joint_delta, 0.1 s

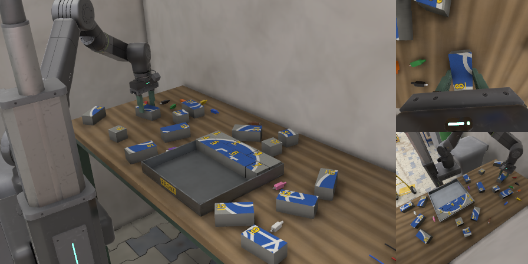R joints 47 55 61 0 63 115, 435 -505 890, 0 0 -100, -30 95 0, 48. Torso joints 456. Camera -1097 134 1555, 79 -44 -43, -52 -85 -7

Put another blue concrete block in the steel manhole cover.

R500497498500505500490
